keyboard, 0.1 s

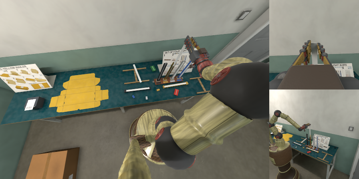R 387 418 587, -16 -5 99, 99 0 16, 23. Base. Head -9 64. Camera 1727, 0 90 43, 100 0 0

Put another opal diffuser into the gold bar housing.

> f19 x9
